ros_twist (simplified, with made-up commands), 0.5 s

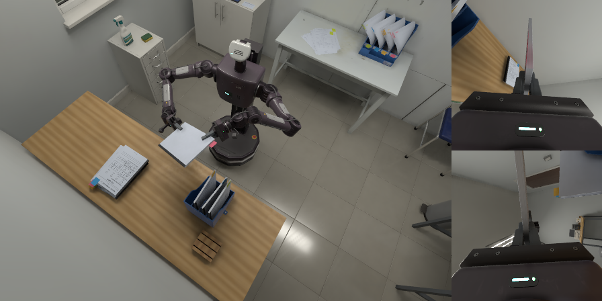R 584 -121 1105, 37 81 46, 7 47 -88, 9. L 622 61 1204, 77 -58 -25, -7 -47 88, 9. Base. Camera 1116 398 2256, -41 -18 -89, -46 89 3

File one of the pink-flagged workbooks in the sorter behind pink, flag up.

right_twist: {linear: {x: 0.000, y: -0.001, z: 0.000}, angular: {x: -0.02, y: 0.02, z: 0.00}}
right_gripper: {position: 0.039}
left_twist: {linear: {x: 0.000, y: 0.000, z: 0.000}, angular: {x: 0.00, y: 0.00, z: 0.00}}
left_gripper: {position: 0.000}
cmd_vel: {linear: {x: 0.000, y: 0.000}, angular: {z: 0.000}}
